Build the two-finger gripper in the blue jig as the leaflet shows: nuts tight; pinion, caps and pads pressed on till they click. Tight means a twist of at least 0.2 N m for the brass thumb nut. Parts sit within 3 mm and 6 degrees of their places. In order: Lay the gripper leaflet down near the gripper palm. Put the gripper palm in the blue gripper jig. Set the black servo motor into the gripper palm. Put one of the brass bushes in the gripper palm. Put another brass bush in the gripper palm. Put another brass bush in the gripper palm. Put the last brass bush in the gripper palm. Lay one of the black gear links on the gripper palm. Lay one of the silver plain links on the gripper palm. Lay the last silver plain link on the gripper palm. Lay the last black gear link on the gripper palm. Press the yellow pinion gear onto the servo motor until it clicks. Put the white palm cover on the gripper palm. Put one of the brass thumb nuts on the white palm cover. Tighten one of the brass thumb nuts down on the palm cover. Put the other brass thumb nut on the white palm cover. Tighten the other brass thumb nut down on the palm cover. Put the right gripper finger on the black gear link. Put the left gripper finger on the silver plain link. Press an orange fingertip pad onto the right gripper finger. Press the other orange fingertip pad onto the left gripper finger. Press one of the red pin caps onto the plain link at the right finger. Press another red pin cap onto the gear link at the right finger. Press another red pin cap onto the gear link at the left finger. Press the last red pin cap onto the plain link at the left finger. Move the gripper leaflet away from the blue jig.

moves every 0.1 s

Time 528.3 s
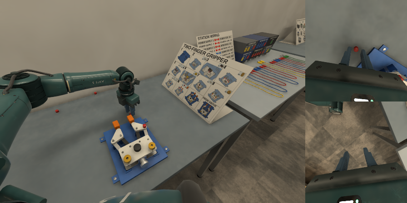C541 R608579287499600499491501600044e636540221 L473623364500600501576501435029e415553317 E515540

L500511500
L500508500
L500504500500500500478
hold
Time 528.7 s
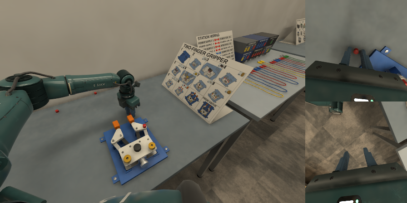C541 R608579287499600499491501600044e636540221 L473626364500600501576501435024e416555317 E515540

hold
hold
hold
hold
L500498500
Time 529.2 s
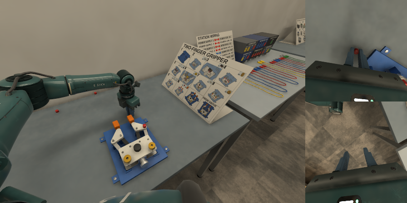C541 R608579287499600499491501600044e636540221 L473626364500600501576501435014e416555317 E515540

L500489500
L500478500
L500462500
L501452498
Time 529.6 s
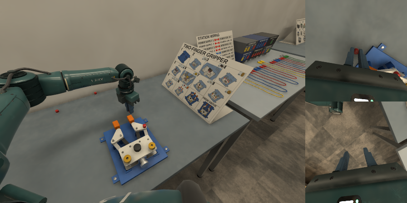C541 R608579287499600499491501600044e636540221 L473617364500600501576501435014e414551317 E515540

L506455486500501500500
L511466472499502500500
L516481457499503500500
L520493447499503500500
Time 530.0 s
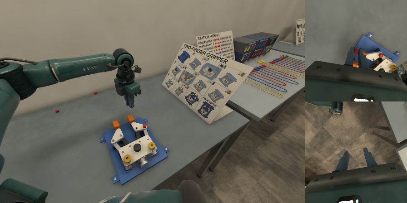C541 R608579287499600499491501600044e636540221 L477602353500600501574501433014e411545316 E515540

L520505445500503500500e497499499
L518513450499503500500
L512518468499502500500
L506519484
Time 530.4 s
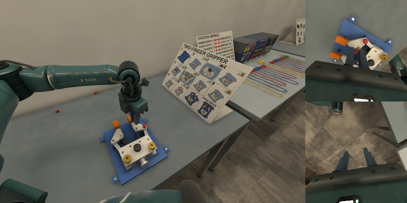C541 R608579287499600499491501600044e636540221 L484606333500600501572501430014e411546316 E515540

L502513495
L501505499
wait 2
L500500500
L500501500
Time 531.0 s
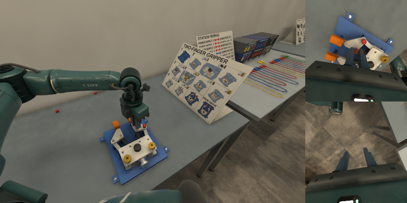C541 R608579287499600499491501600044e636540221 L485609332500600501572500430014e412548316 E515540

L499502500
L499504500
L500505500
L500505500
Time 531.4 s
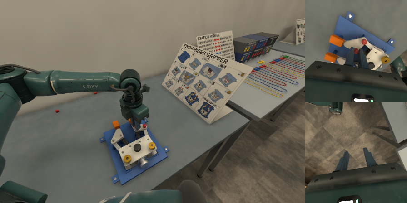C541 R608579287499600499491501600044e636540221 L485610332500600501572500430014e412549316 E515540

L500504500
L500504500
L500505500
L500505500
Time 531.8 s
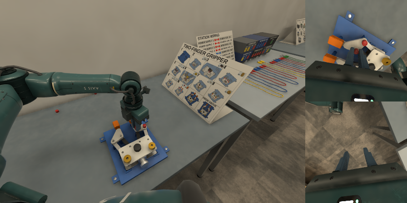C541 R608579287499600499491501600044e636540221 L485612332500600501572500430014e412550316 E515540

L500504500
L500504500
L500504500
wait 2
L500502500
L500500500500500500514
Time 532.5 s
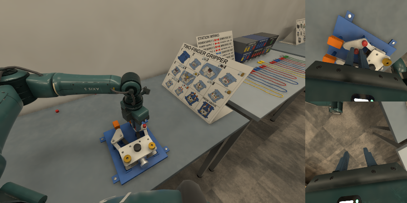C541 R608579287499600499491501600044e636540221 L485613332500600501572500430014e412550316 E515540

L500500500500500500505
hold
hold
L500498500
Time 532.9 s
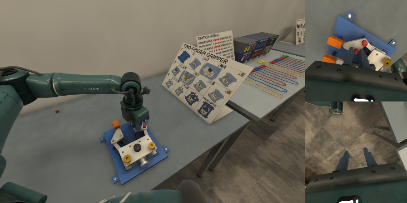C541 R608579287499600499491501600044e636540221 L485613332500600501572500430019e412550316 E515540

L499489500
L495480502500500500510
L479476507
L462478513500501500500
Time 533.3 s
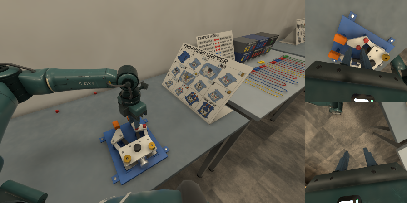C541 R608579287499600499491501600044e636540221 L481606333500600501572500430029e408547314 E515540

L449486518
L443495520500501500500
L441500520500501500500e466497471
L441500520500501500500e471497471
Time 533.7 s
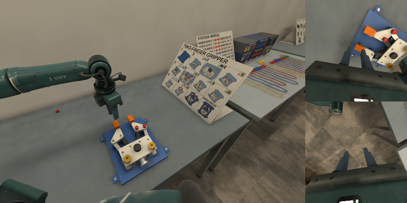C541 R608579287499600499491501600044e636540221 L458602341500600501571500429029e393545302 E515540

L441500520500501500500e475499473
L440500520500501501500e480500476
L440500521500501501500
L440500521500502500500
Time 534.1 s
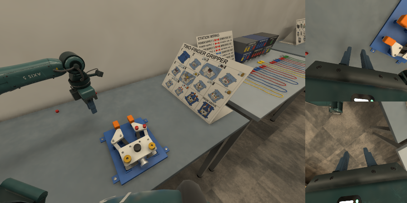C541 R608579287499600499491501600044e636540221 L432602350500600501569501428029e384545292 E515540

L440500520
L440500520
L441500520500501501500
L441500521
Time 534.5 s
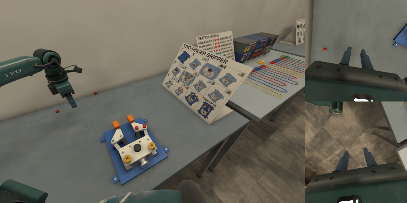C541 R608579287499600499491501600044e636540221 L406602358500600500568500427029e381546287 E515540

L441500521500501501500
L441502520
L444507520501502501500
Re499500500 L449514518e516501521
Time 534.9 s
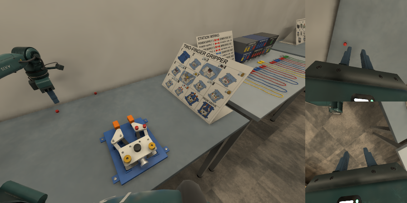C541 R608579287499600499491501600044e636540221 L380604367499600500567500426029e384546292 E515540

L466528513
L483538508
L495537503
L499527501
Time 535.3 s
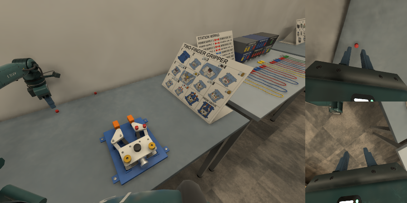C541 R608579287499600499491501600044e636540221 L370617370499600500566501425029e390550298 E515540

L501514501
L501505501500500500500
hold
hold
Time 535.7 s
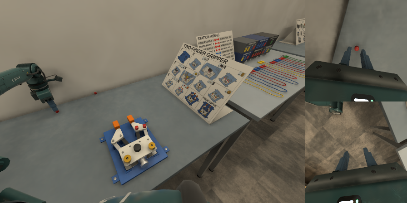C541 R608579287499600499491501600044e636540221 L370621370499600500566501425029e390552299 E515540

L501504499
L501509498500499500500
L501512499
L500512500
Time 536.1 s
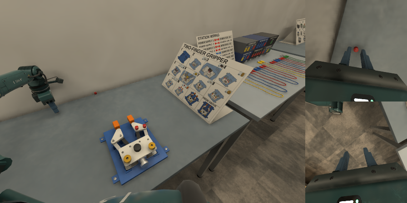C541 R608579287499600499491501600044e636540221 L371624370499600500567501426029e390553299 E515540

L500508500
L501503500500500500478
hold
L500500500
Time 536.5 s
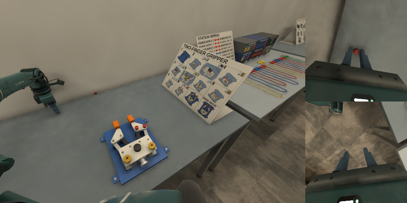C541 R608579287499600499491501600044e636540221 L371626370499600500567501426019e391554299 E515540

hold
hold
hold
L500499500
L500491500
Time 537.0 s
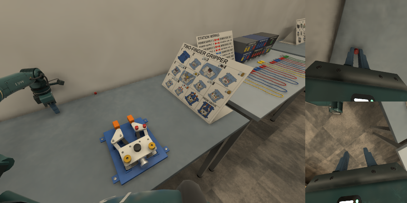C541 R608579287499600499491501600044e636540221 L371626370499600500567501426014e391554299 E515540

L500479500
L500463500
L502453499
L511455495
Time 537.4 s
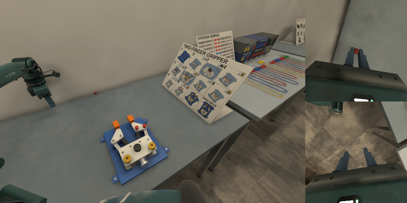C541 R608579287499600499491501600044e636540221 L371612370499600500567501426014e388548297 E515540

L523466489
L538479482
L548491476499499499500
L554498473
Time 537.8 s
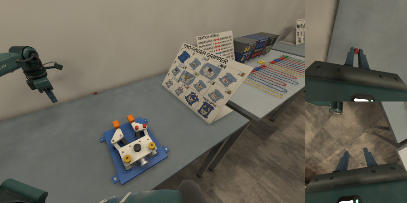C541 R608579287499600499491501600044e636540221 L386601363498600501567501426014e382545288 E515540

L555500473500499499500
L555501473500499499500
L555501473499498499500
L555501473
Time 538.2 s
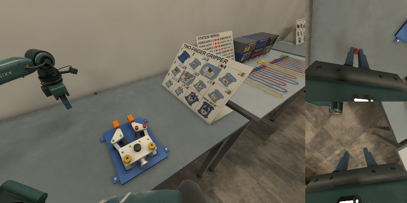C541 R608579287499600499491501600044e636540221 L409601352499600501569501428014e379546283 E515540

L555501474e502498506
L556501474499499500500e504498510
L556501474e507499514
L555501474499499499500e510500518
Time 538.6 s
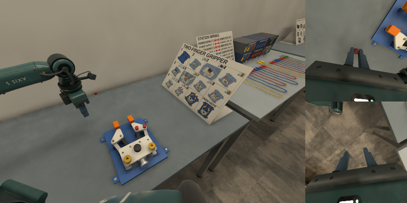C541 R608580287499600499491501600044e636540221 L433602340499600501570501428014e381545286 E515540

L554500474500499499500e514499522
L554500473e518499526
L553502474500499500500e522500530
L550507476e525501530
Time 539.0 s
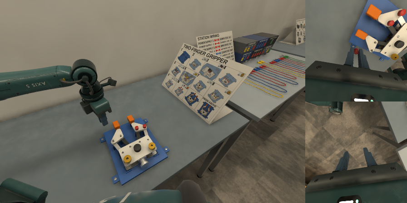C541 R608580287499600499491501600044e636540221 L456602329500600501571501429014e388545297 E515540

L545513479499499499500
L529517486
L514518492
L504512498
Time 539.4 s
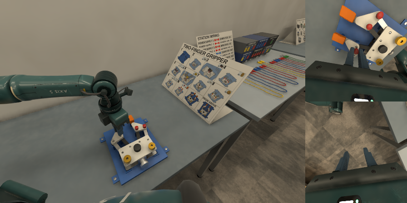C541 R608579287499600499491501600044e636540221 L469607323500600500571500430014e396547305 E515540

hold
hold
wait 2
L499502500
L499504501
